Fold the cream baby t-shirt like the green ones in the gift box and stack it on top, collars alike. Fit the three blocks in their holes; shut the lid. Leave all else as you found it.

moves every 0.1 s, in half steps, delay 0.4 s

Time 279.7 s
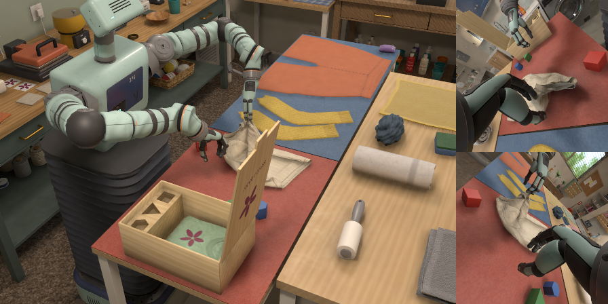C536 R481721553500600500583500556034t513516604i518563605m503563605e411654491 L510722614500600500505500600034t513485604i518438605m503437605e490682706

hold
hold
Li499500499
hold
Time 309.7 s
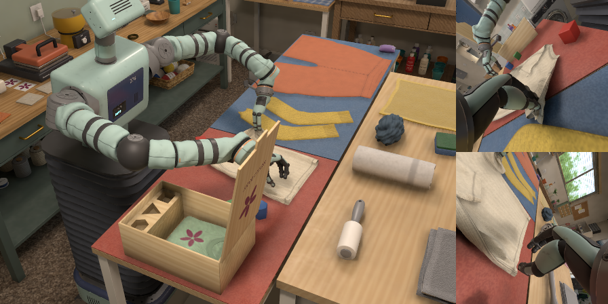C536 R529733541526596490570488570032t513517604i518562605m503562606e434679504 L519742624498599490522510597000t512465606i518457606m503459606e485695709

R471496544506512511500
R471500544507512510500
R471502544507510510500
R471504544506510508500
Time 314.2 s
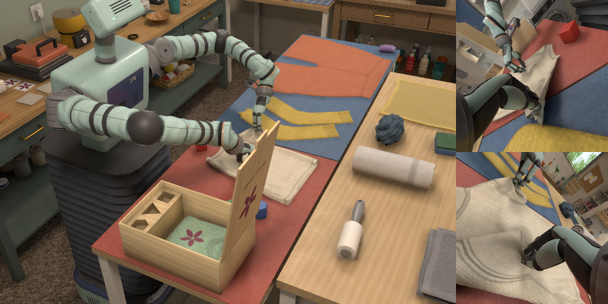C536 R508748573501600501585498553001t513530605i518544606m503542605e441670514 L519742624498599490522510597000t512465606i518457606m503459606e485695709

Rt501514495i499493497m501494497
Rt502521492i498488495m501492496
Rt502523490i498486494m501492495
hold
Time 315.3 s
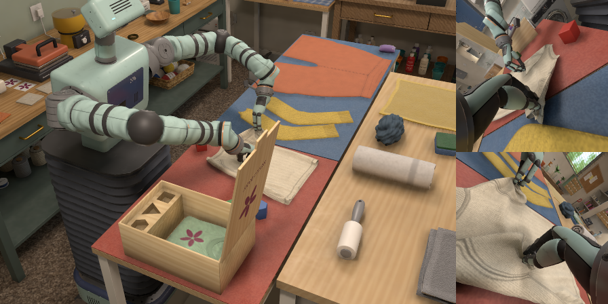C536 R508748573501600501585498553000t512532605i517542605m503540606e441670514 L519742624498599490522510597000t512465606i518457606m503459606e485695709

R495468498497492504500
R495468498497492504500
R496472500499494503500
R496478500499494503500
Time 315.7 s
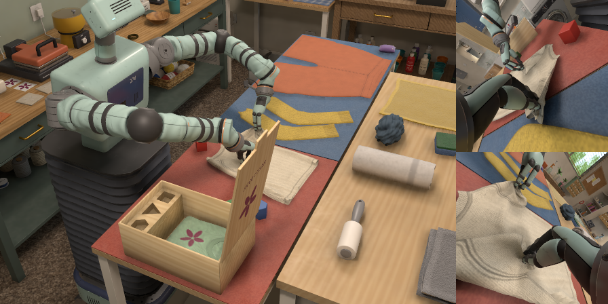C536 R507744573500600500583500556000t512532605i517541605m503540606e440667515 L519742624498599490522510597000t512465606i518457606m503459606e485695709

R496488500
hold
hold
hold
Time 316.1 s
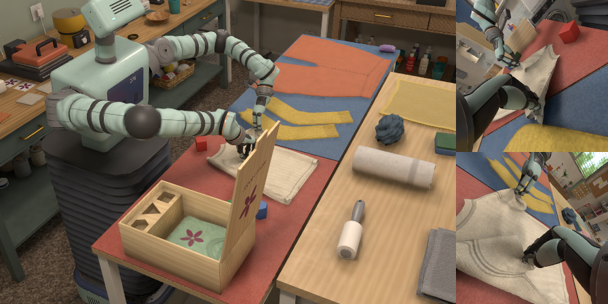C536 R507738573498600498579503561000t512532605i517541605m503540606e439665514 L519742624498599490522510597000t512465606i518457606m503459606e485695709

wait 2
R498490501500498500500
R498482505498496501500
R499480507496494502500
R499478507496492505500
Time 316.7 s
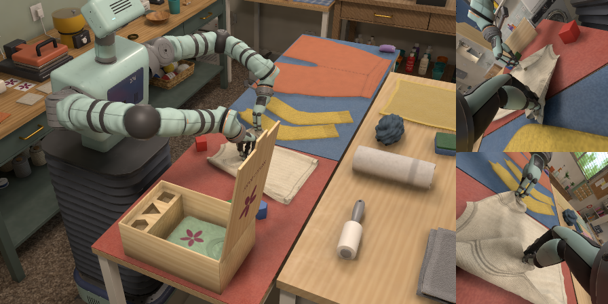C536 R507738573497600498579503562000t512532605i517541605m503540606e439665514 L519742624498599490522510597000t512465606i518457606m503459606e485695709

R498480510496492505500
R500482513496492505500
R501488515496490505500
R500494518496490505500
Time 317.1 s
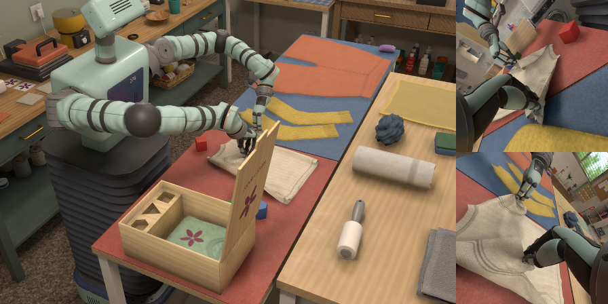C536 R507734575495600496576507565000t512532605i517541605m503540606e440664515 L519742624498599490522510597000t512465606i518457606m503459606e485695709

R500500522494490505500
R501504524492490506500
R503508523492490506500
R503512523494490505500
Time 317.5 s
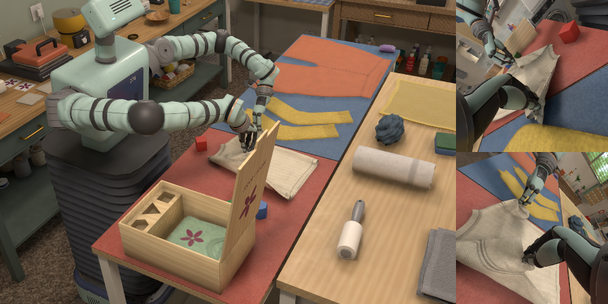C536 R508732578492599492571512570000t512532605i517541605m503540606e442665519 L519742624498599490522510597000t512465606i518457606m503459606e485695709

R501514520494492505500
R499514516494496505500
R500514513495496503500
R501516511496496502500
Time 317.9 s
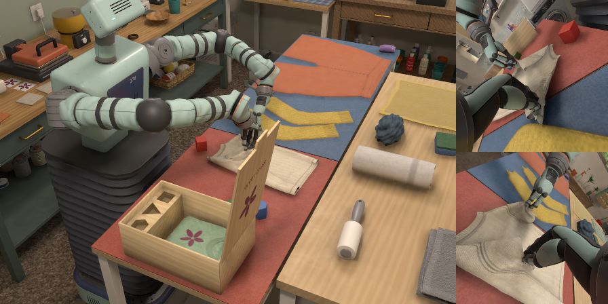C536 R509734583488598486564519574000t512532605i517541605m503540606e446668526 L519742624498599490522510597000t512465606i518457606m503459606e485695709

R499516507496498502500
R499516507496498502500e508508523
R500514504496498502500e507508521
R498510505
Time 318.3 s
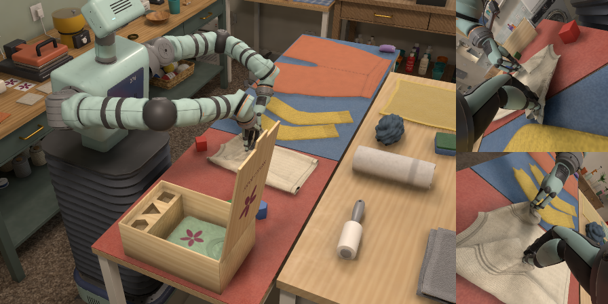C536 R510738586485597481561524576000t512532605i517541605m503540606e448671531 L519742624498599490522510597000t512465606i518457606m503459606e485695709

R498504501498500501500
hold
hold
hold
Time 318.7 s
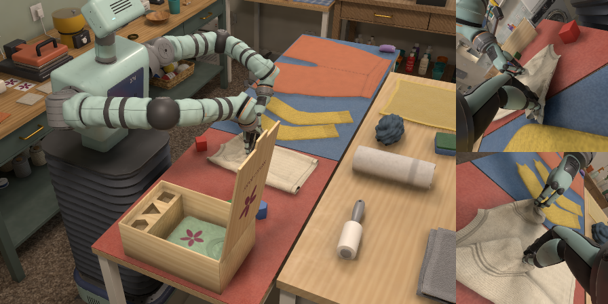C536 R510742588484596479559527576000t512532605i517541605m503540606e450672535 L519742624498599490522510597000t512465606i518457606m503459606e485695709

hold
R496502500
R495508498
R496510497
R496508497
hold
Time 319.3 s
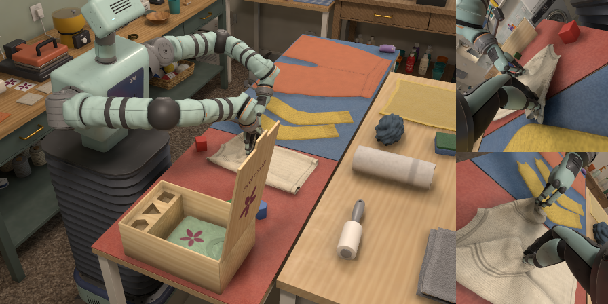C536 R510742588483596478559527576000t512532605i517541605m503540606e450673535 L519742624498599490522510597000t512465606i518457606m503459606e485695709

R497500499
R497498499
hold
hold
